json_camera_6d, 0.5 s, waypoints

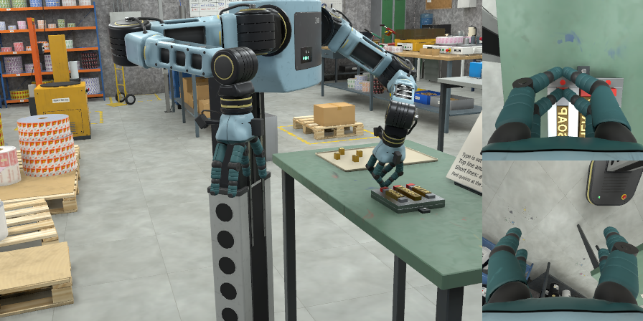R -3 38 1043, 4 97 25, 46 -24 85, 112, tips 19 -66 131, 19 66 131, -19 66 131, -19 -66 131. L 403 53 1533, -6 78 62, 97 -11 23, 0, tips 19 6 131, 19 -7 130, -19 -5 130, -19 8 130. Base. Camera 1369, -4 -97 -25
{"right": {"position": [-0.003, 0.038, 1.043], "rotation": [-0.885, -0.081, 0.459, 0.464, -0.243, 0.852], "gripper": 0.112, "thumb": [0.019, -0.066, 0.131], "index": [0.019, 0.066, 0.131], "middle": [-0.019, 0.066, 0.131], "ring": [-0.019, -0.066, 0.131]}, "left": {"position": [0.403, 0.053, 1.533], "rotation": [-0.253, -0.610, 0.751, 0.966, -0.112, 0.235], "gripper": 0.000, "thumb": [0.019, 0.006, 0.131], "index": [0.019, -0.007, 0.130], "middle": [-0.019, -0.005, 0.130], "ring": [-0.019, 0.008, 0.130]}, "base": [0.000, 0.000, 0.000]}

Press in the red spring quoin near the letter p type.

{"right": {"position": [-0.001, 0.038, 1.042], "rotation": [-0.885, -0.082, 0.459, 0.464, -0.241, 0.852], "gripper": 0.112, "thumb": [0.019, -0.066, 0.131], "index": [0.019, 0.066, 0.131], "middle": [-0.019, 0.066, 0.131], "ring": [-0.019, -0.066, 0.131]}, "left": {"position": [0.404, 0.035, 1.531], "rotation": [-0.251, -0.618, 0.745, 0.966, -0.108, 0.236], "gripper": 0.000, "thumb": [0.019, 0.004, 0.130], "index": [0.019, -0.004, 0.129], "middle": [-0.019, -0.002, 0.129], "ring": [-0.019, 0.004, 0.129]}, "base": [0.000, 0.000, 0.000]}
